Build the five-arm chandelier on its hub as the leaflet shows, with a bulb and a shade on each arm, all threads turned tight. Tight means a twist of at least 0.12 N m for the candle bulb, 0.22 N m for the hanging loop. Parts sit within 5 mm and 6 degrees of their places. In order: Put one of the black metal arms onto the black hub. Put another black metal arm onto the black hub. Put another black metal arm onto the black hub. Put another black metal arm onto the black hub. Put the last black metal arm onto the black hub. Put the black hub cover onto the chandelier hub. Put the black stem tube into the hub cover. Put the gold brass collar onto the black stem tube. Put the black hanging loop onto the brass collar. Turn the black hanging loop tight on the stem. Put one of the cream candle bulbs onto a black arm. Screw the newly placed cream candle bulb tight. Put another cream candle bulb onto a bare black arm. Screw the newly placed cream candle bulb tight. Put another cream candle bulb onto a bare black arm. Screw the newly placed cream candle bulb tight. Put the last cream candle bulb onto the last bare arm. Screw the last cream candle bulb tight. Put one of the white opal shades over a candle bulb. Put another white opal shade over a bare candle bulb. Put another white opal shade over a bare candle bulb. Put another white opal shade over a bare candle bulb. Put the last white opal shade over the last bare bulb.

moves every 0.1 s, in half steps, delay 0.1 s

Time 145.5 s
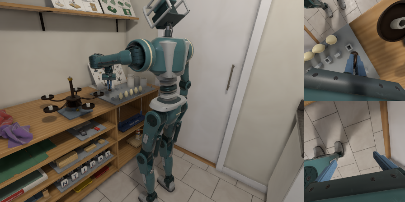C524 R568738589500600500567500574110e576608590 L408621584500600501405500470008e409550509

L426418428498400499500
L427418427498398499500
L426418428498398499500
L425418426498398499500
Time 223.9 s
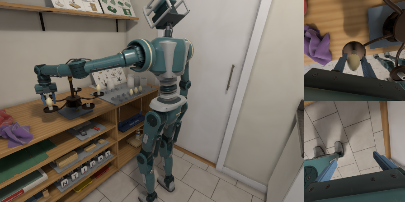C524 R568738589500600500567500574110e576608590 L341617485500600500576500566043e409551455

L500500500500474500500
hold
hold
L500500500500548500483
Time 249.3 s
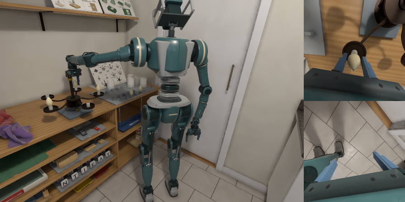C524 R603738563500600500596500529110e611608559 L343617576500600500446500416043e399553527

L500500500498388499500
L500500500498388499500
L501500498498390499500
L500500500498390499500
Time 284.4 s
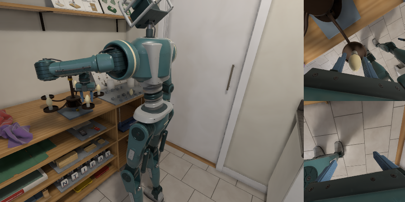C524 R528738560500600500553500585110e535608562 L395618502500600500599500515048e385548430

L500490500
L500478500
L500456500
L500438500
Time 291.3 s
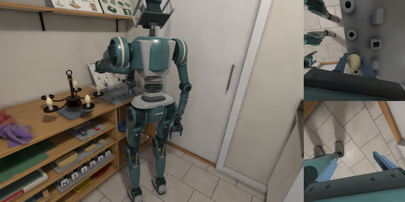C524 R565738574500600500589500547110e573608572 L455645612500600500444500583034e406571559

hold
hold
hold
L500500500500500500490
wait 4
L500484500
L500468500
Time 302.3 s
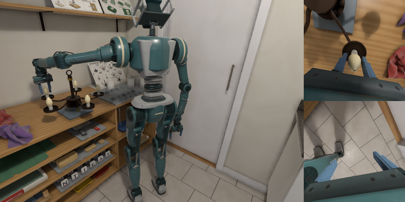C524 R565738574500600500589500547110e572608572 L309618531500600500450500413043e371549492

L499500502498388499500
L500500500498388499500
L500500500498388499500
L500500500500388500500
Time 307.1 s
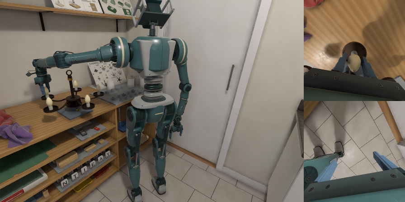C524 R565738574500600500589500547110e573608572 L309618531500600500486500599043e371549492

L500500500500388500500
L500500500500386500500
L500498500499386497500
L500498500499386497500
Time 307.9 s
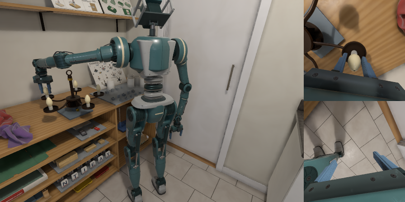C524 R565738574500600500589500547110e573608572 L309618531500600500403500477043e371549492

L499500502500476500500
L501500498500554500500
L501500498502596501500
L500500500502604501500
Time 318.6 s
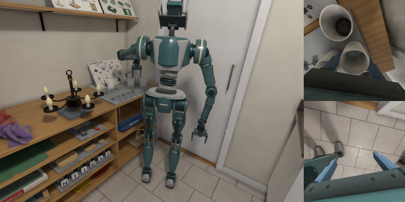C524 R616738560500600500598500478110e621608553 L460623707500600501597500524075e432558639

L499380502
L500376500
L500378500
L502386501
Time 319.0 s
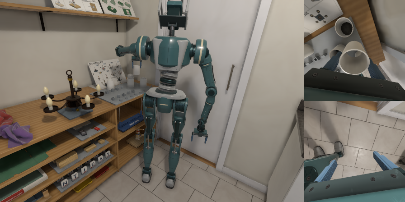C524 R616738560500600500598500478110e621608553 L460598707500600501597500524075e429550640

L502400501
L500428500
L500456500
L500480500
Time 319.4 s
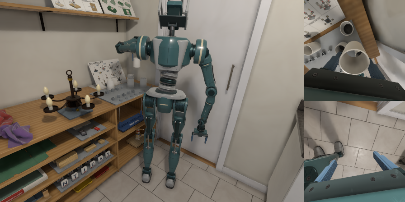C524 R616738560500600500598500478110e621608553 L460582707500600500597500524075e430544641

hold
hold
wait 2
B499500501
B497503507
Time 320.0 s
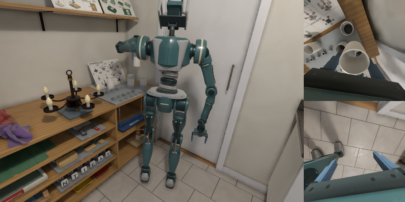C524 R616738560500600500598500478110e621608553 L460581707500600500597500525075e430544641

B494506517
B489511530
B484515542
B480519553
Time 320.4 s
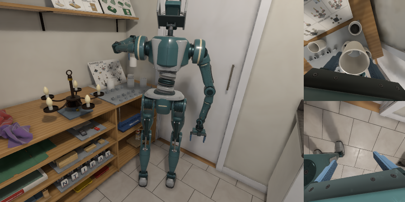C524 R611738563500600500599500486110e616608557 L444581698500600500595500532075e419544630

B476522563
B474524569
B471525575
B470526578
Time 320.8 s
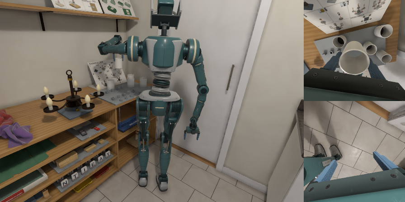C524 R596738570500600500600500506110e603608565 L405581668500600500586500551075e395544596

B470526578
B471526577
B471525575
B473523569
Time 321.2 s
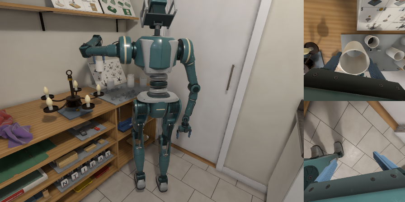C524 R579738573500600500596500529110e586608570 L371581626500600500573500569075e377544554

B476521562
B481518551
B485514541
B490510529
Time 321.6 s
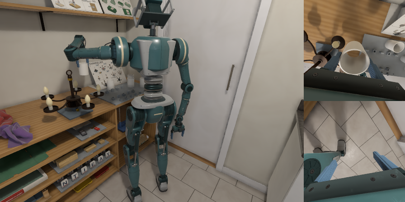C524 R567738573500600500590500544110e574608571 L353581592500600501561500579075e370544522

B495505516
hold
hold
hold
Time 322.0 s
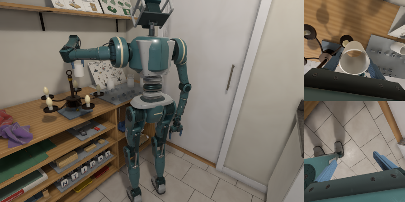C524 R565738573500600500589500546110e572608571 L350581587500600500559500581075e370544516

hold
hold
hold
hold
L492498489500492500500
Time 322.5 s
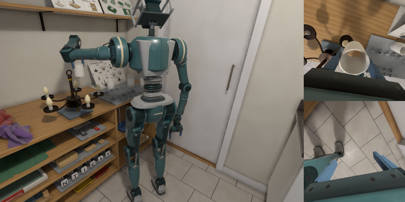C524 R565738573500600500589500546110e572608571 L350581587500600500559500581075e369544516

L481498475500484500500
L465500452500470500500
L450500433500454500500
L436498416501444498500
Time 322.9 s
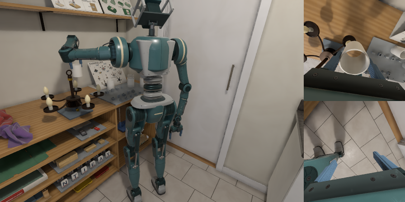C524 R565738573500600500589500546110e572608571 L345581579499600500544500590075e369543509

L429498408499438497500
L427498404498434499500
L428498405499434502500
L429500403499436502500
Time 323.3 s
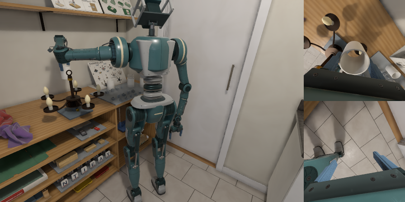C524 R565738573500600500589500546110e572608571 L330581560500600500499500600075e368542496

L427500402498434499500
L427502407500434500500
L432508411500436500500
L447516430500444500500
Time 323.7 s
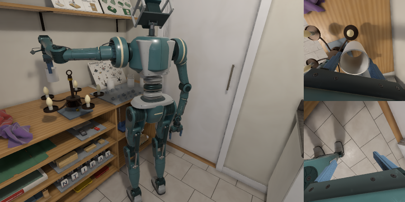C524 R565738573500600500589500546110e572608571 L315581539500600500452500588075e369540489

L465528452498456499500
L483548476497474501500
L495566493
L500580500500498500500
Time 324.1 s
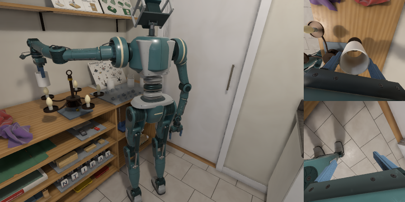C524 R565738573500600500589500546110e572608571 L309590530500600500430500572075e370542488

L500584500
L500566500
L502538501
L502516501
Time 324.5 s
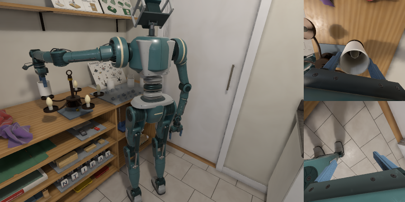C524 R565738573500600500589500546110e572608571 L309605530501600500430501572075e370545488

L502506501
hold
L500500500
hold
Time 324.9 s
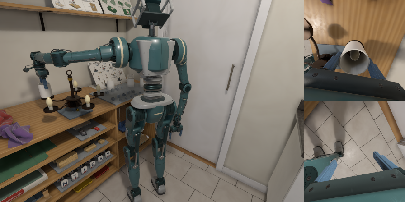C524 R565738573500600500589500546110e572608571 L309606530500600500430500572075e370546488

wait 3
L502498501
hold
L502500501
hold
hold
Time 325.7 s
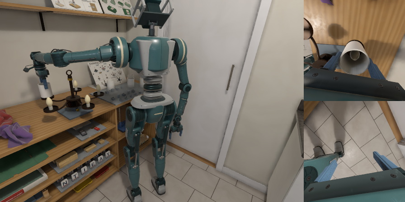C524 R565738573500600500589500546110e572608571 L309606531500600500430500572075e370546488

L500498500
L499498502
L500500504
L500506504
L501508503
L500510500
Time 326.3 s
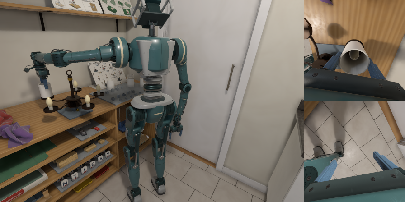C524 R565738573500600500589500546110e572608571 L309607531501600500430500572075e370546489

L500510500
L500510500
L500510500
L500508500
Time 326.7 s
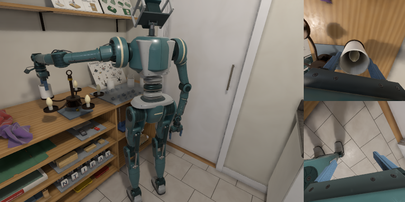C524 R565738573500600500589500546110e572608571 L309610531500600500430500572075e370547490

hold
hold
L500500500500500500500
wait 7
L500500500500500500513
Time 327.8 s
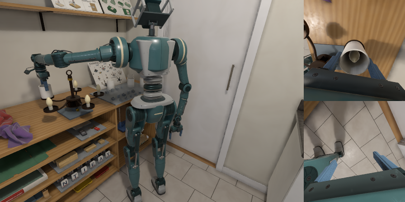C524 R565738573500600500589500546110e572608571 L309610531501600500430500572075e370547489

hold
hold
hold
L500498500
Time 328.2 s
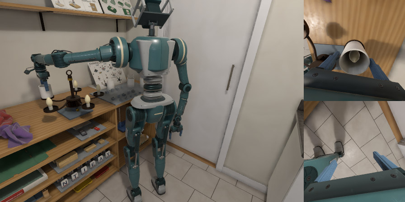C524 R565738573500600500589500546110e572608571 L309610531501600500430500572088e370547489

L500488500499500502500
L500472500
L502446501
L501430503
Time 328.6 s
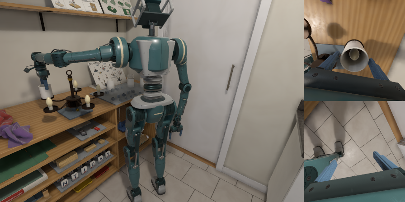C524 R565738573500600500589500546110e572608571 L309604531500600500430500572088e370545488

L499438502
L500460500
L500482500
hold
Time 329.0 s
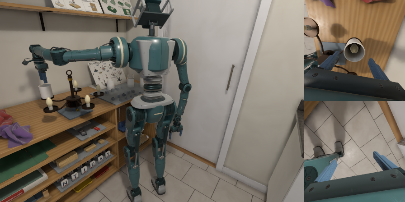C524 R565738573500600500589500546110e572608571 L309594532500600500430500572088e370543488

hold
L500502500
hold
hold
L499502497
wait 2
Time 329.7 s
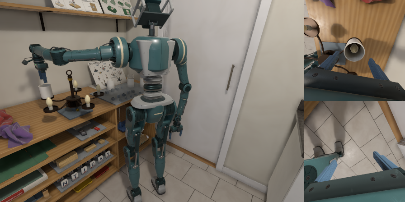C524 R565738573500600500589500546110e572608571 L309595531500600500430500572088e370543488

hold
B500500499
B503497494
B508492484
B514485472
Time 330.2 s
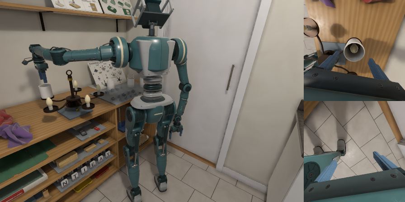C524 R566737574500600500589500545110e574608572 L309595534500600500431500572088e370543492

B519479461
B523474452
B527471444
B530467437
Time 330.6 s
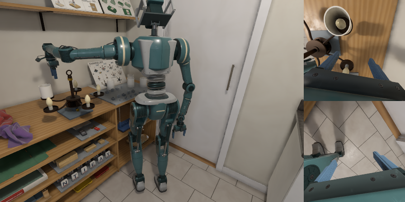C524 R576738577500600500594500534110e586608575 L317595569500600500440500580088e373543523

B532463431
B534461428
B534461427
B534461427
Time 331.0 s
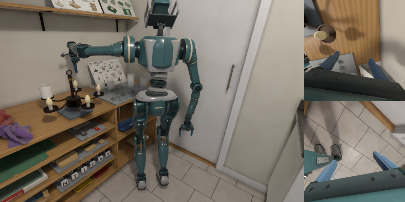C524 R595738580500600500599500514110e604608576 L340595625500600500458500591088e385543570

B533461428
B531464432
B529467438
B526471445
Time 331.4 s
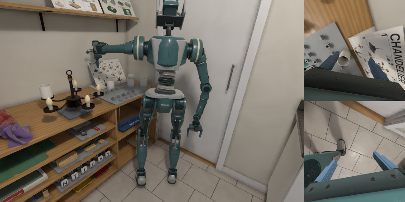C524 R615738579499600500600501493110e622608573 L374595676500600500478500597088e406543611

B523475453
B518480462
B513486472
B508492483
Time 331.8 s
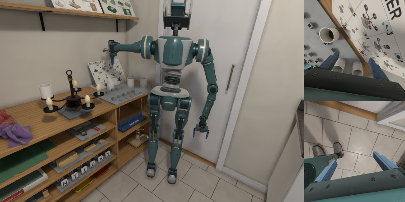C524 R627738576499600500598501480110e632608569 L401595704500600500491500600088e422543633

hold
hold
hold
hold
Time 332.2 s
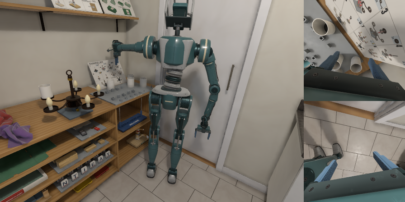C524 R628738575500600500598500478110e633608569 L405595707500600500492500600088e424543635

hold
hold
hold
L512506503500502500500
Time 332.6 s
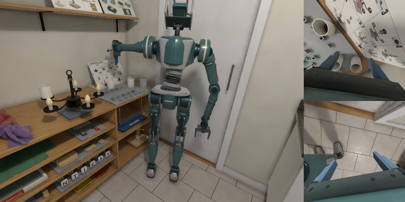C524 R628738575500600500598500478110e633608569 L405595707500600500492500600088e424543635

L524512510500506500500
L549524519500510500500
L569532527500514500500
L589542532500520500500
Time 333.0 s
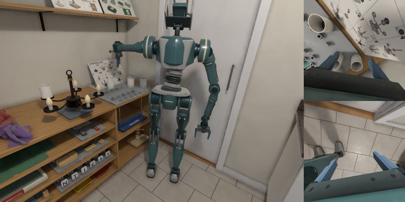C524 R628738575500600500598500478110e633608569 L414599711500600500499500600088e425545637

L594548535500522500500
L598556537500522500500
L592560536500522500500
L577568529500522500500
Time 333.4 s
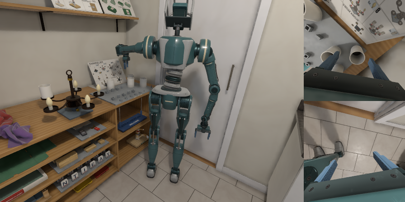C524 R628738575500600500598500478110e633608569 L434611719500600500516500599088e431551644

L558568522500520500500
L531552510500514500500
L512532503500508500500
L502516501501504498500
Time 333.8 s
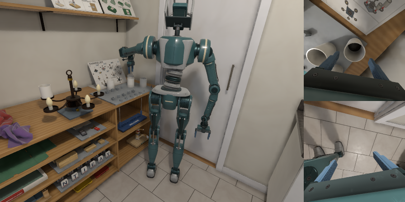C524 R628738575500600500598500478110e633608569 L442622722500600500526501596088e436556648

L502508501
hold
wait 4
L498498499
hold
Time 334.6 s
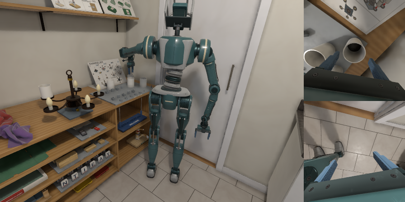C524 R628738575500600500598500478110e633608569 L442623722500600500527500596088e436556648

hold
hold
L497510501
L494524499501500503500
L494542499
